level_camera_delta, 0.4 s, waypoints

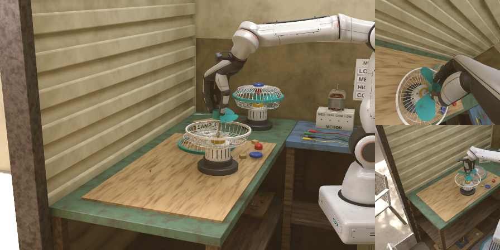R 103 402 1687, 1 100 0, -58 0 81, 28, tips 22 40 177, 30 88 178, 6 91 178, -18 84 173, -39 87 155. Camera 1490, 0 26 96, 100 0 0

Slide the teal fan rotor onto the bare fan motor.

R500514499500499499485t501517496i500492498m500493497r500500500l500500500
